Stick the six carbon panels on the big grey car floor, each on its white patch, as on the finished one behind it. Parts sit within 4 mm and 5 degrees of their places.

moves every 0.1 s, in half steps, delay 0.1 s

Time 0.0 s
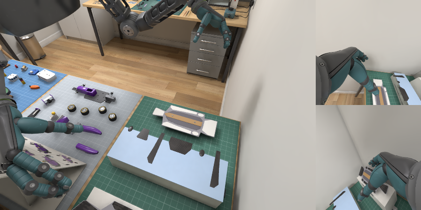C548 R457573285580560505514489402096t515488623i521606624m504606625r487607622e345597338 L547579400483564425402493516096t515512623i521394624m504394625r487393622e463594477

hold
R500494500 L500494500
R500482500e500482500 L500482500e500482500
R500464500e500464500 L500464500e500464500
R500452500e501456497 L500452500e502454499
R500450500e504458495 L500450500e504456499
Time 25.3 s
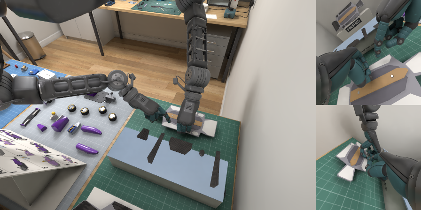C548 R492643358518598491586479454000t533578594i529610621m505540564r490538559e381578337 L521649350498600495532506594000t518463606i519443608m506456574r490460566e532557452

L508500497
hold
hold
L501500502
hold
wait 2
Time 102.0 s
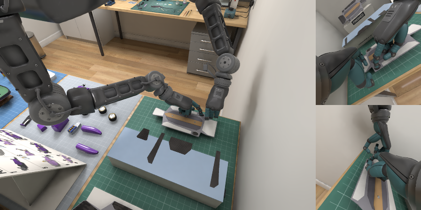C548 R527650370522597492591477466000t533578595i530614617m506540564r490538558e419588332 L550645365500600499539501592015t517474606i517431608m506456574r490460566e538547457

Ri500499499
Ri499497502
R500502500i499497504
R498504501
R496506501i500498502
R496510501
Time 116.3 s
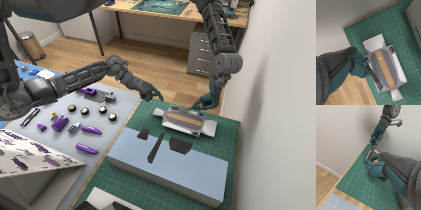C548 R485643387518598493592481466000t533578595i529610621m506540564r490538558e392583332 L537640371425566507436425518000t515457624i517447625m507455563r490458556e538547451

Lt502489496
L500500500
hold
L500498500
L498490501502500503500
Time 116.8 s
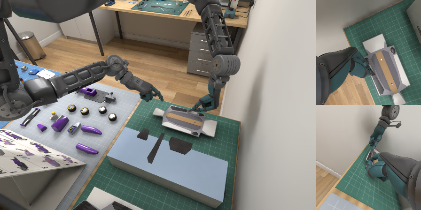C548 R485643387518598493592481466000t533578595i529610621m506540564r490538558e392583332 L537641371426567506435426518000t515457624i516447625m507455563r489457556e538547451

L497478502504500509500
L495470503505500514500
L492468503506500515500
L494466502506500513500
L496470501505500511500
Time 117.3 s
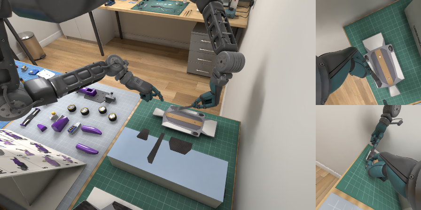C548 R485643387518598493592481466000t533578595i529610621m506540564r490538558e392583332 L535635371421560509442420516000t515457624i516447625m507455563r489457556e539546451

L494482502502504506500
L493496500501508502500
L496510501499506496500
L500518500498502494500
L503522501495500493500
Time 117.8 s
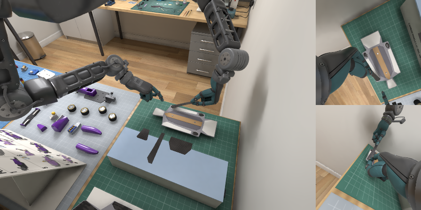C548 R485643387518598493592481466000t533578595i529610621m506540564r490538558e392583332 L534632372419558513444419516000t515457624i516447625m507455563r489457556e539545451

L505520497494500492500
L505522497495500489500e500500500
L506524498497500488500
L505524497496500491500
L503522498497500492500
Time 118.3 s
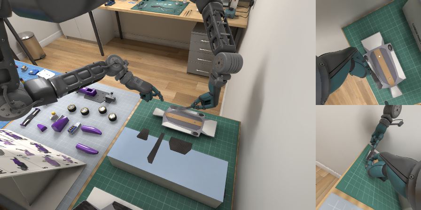C548 R485643387518598493592481466000t533578595i529610621m506540564r490538558e392583332 L535638371424564510438424519000t515457624i516447625m507455563r489457556e539546451

L502514499497500495500
hold
hold
L500500500
R503500498
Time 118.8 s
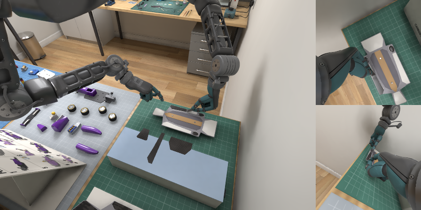C548 R485643387518598493592481466000t533578595i529610621m506540564r490538558e392583332 L536641371426567509436426521000t515457624i516447625m507455563r489457556e538547451

R519502492
R538506484
R553508478499500498500
R559508477
R561508475 L500502500
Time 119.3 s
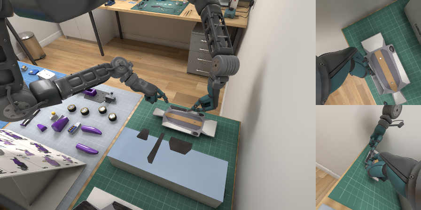C548 R492644384518598493592480466000t533578595i529610621m506540564r490538558e396584332 L536641371426567509435426521000t515457624i516447625m507455563r489457556e538547451

R561508475 L500504500
R555508477501500497500e540510495 L500508500501498497500
R547508480 L500508500
R531510486 L500506500499500498500
R517510493 L498506501
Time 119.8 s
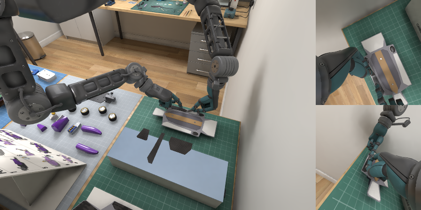C548 R507646378520598493592479466000t533578595i529610621m506540564r490538558e405587332 L536642371427568509434427520000t515457624i516447625m507455563r489457556e538548451

R508512497
R505512497
R500510500
R496510501
R494510502i500499501
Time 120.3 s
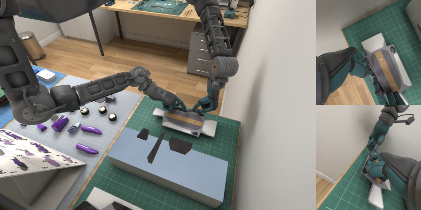C548 R510649377520598493592479466000t533578595i529610621m506540564r490538558e408587332 L536643371427568508434428521000t515457624i516446625m507455563r489457556e538548451

R494512502
hold
Ri500496502
Ri500495502
hold
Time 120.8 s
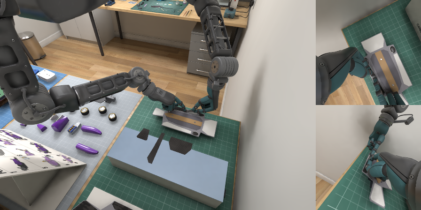C548 R510650377522597493591477466000t533578595i529613620m506540564r490538558e407587332 L536643371427568508434428521000t515457624i516446625m507455563r489457556e538548451

Ri500495502 Lt501492497i501506498
Ri500494502 Lt500497499i500502499
Ri500493503 Lt500501500i500499500
Ri500492503 Lt500503500i500497500
Lt500506500i499495500
Lt500514500i499488500m500502503r500502504
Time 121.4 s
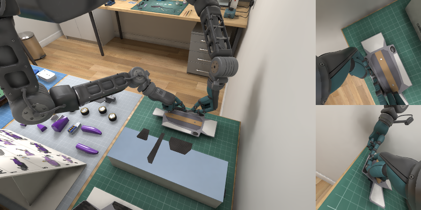C548 R510650377522597493591477466000t533578595i529612621m506540564r490538558e407587332 L536643371427568508434428521000t515459624i516445625m507455563r489457556e538548451

Ri500492503 Lt500511500i498487500m500502505r501503506
Ri499491503 Li499488500m500501508r501503507
Li498490500r500501506
Li498490501m500500504r500500504
Ri500490503 Li498490501m500500502
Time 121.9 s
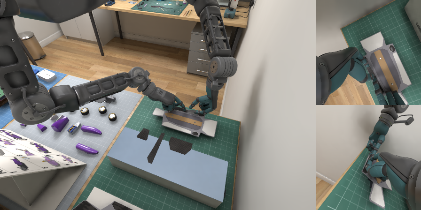C548 R510650377522597493591477466000t533578595i529612621m506540564r490538558e407587332 L535643371427568508434427521009t515470624i516437624m507457571r490460564e538548451

L506500501i498489502m500500502r500500501
L506496501r500500501
Ri500490503 L507492500m499499502
Ri499490503 L509488499i499491502
Ri499490503 L511486495
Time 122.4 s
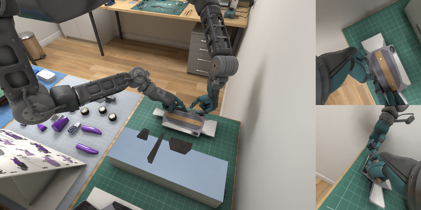C548 R510650377522597493591477466000t533578595i529611621m506540564r490538558e407587332 L536641371427568508434428521013t515471624i514430625m506457574r490460566e538547451

L514484493i500497501
R496510501499500506500i499490504 L526480489i500500501
R497510499i499490504 L524478486500496500500i501508499
R517508493 L490482475499474503500i501510499
R537506487501500504500i500490503 L456490467499454506500e500502510
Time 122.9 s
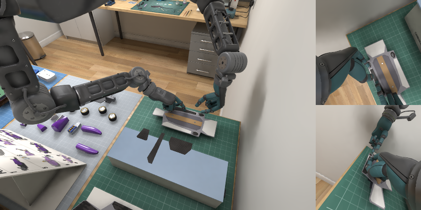C548 R511649377522597492591477466000t533578595i528609622m506540564r490538558e408587333 L541636368427568506434427518013t515471624i515430626m506456574r490460566e539546450

R545508481i500493502 L461498478498464504500
R538512481499500506500i501498501 L483496490498482501500
R512516492i501500500 L474494484499472503500
R470512509i500501500 L442494469497450507500
R444512517i500501500e473496496 L425496462497438509500
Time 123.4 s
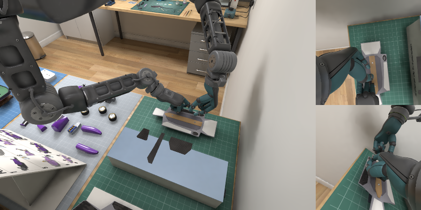C548 R518649374523597492591476466000t533578595i529606623m506540564r490538558e413588333 L531635360427565480434425497010t515471624i516435626m506456574r490460566e539547452

R435508522502500506500i500498501 L425494462498436508500
R433506522502500506500i500496501 L427492460497436507500
R430506526 L426492459497434507500e481528494
R433506526502500506500i499494502 L426494459498436508500e477532487
R441502521 L431494455496440508500
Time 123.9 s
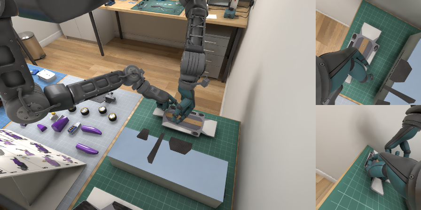C548 R502649380521598493591478466000t533578595i530612621m506540564r490538558e403586332 L512633348446560440452420464010t515471624i516435626m506456574r490460566e534553453

R457492515i499493502 L443496456497452507500e455552480
R471482508i499493502 L456498457499464506500e446558478
R467480494499504503500i499495501 L473500460499476503500e446552478
R450482481499506503500i500502500 L483502468500486500500e458538481
R435482472501508502500i500504499 L492502481e475520488
